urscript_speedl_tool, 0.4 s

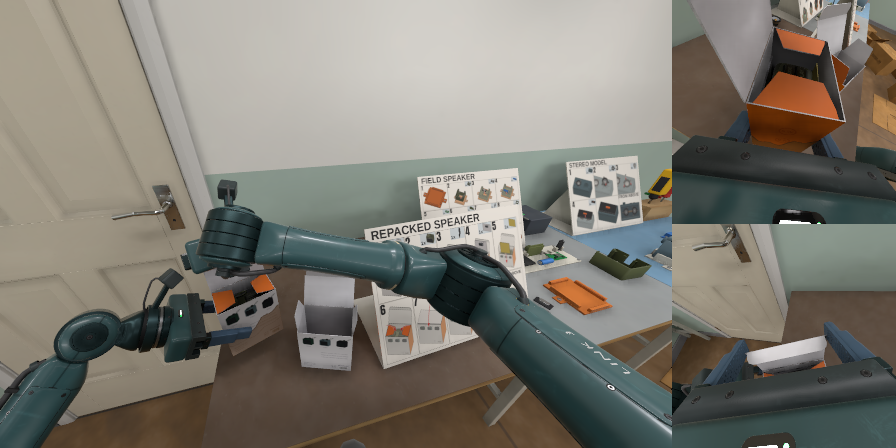R -209 273 350, -43 61 66, 84 1 54, 106. L -197 400 293, 72 50 48, 56 -1 -83, 65. Base. Camera 514, 0 51 86, 100 0 0

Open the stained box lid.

speedl(in_tool([-0.020, -0.001, 0.100, 0.00, -0.20, 0.00]), a=5) # right
rq_move(14) # right
speedl(in_tool([0.000, 0.000, 0.000, 0.00, 0.00, 0.00]), a=5) # left
rq_move(111) # left
set_base([0.000, 0.000, 0.000])
